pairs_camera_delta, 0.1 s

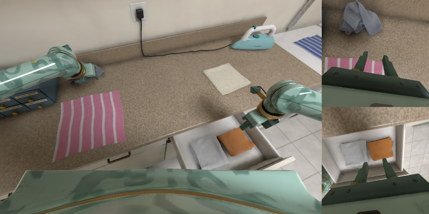R 361 74 530, 7 49 87, 92 -38 14, 41. L -337 -141 617, -10 1 99, 98 -16 10, 43. Base. Head 0 58. Camera 1461, 0 -53 -85

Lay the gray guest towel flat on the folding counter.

R: position x=+0 y=+0 z=+0 | L: position x=-13 y=-18 z=+26 rotation rx=+2.5 ry=-1.0 rz=-0.6 grip=-3 | base forward=+0 left=+0 turn_left=+0.0
